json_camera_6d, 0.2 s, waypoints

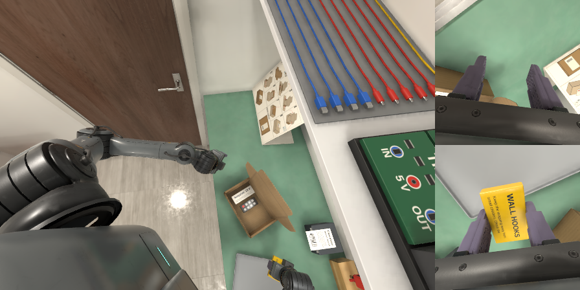R 245 510 734, 0 39 92, -91 -39 16, 49. L 15 77 847, 30 6 95, 48 -87 -9, 59. Base. Camera 970, 0 -39 -92
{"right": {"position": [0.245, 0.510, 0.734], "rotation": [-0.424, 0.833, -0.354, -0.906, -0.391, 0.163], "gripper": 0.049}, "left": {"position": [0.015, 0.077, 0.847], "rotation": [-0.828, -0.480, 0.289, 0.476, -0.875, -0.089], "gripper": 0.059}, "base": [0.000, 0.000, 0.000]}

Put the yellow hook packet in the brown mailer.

{"right": {"position": [0.229, 0.454, 0.747], "rotation": [-0.568, 0.758, -0.322, -0.823, -0.524, 0.219], "gripper": 0.043}, "left": {"position": [0.015, 0.077, 0.847], "rotation": [-0.828, -0.480, 0.289, 0.476, -0.875, -0.089], "gripper": 0.059}, "base": [0.000, 0.000, 0.000]}
